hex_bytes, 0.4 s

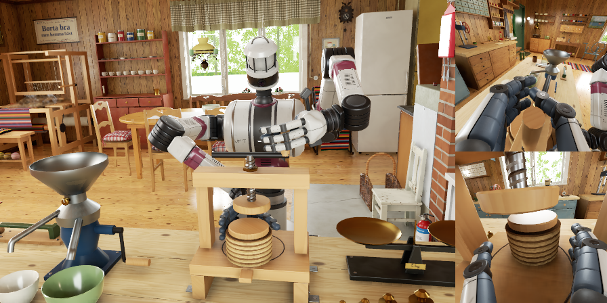R 37 456 954, 4 9 -99, -100 0 -4, 126, tips 0 -76 145, 23 74 147, 0 73 147, -23 74 147. L 89 198 912, -97 21 -14, -14 0 99, 0, tips 0 5 145, 23 -2 145, 0 -9 147, -23 -6 146. Camera 607, -1 24 97, 100 5 0

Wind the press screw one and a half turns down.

7C781C92E76F81381000E800800800800800800800800800800800800800801801800800800FFA800800800800800800800800800800800800
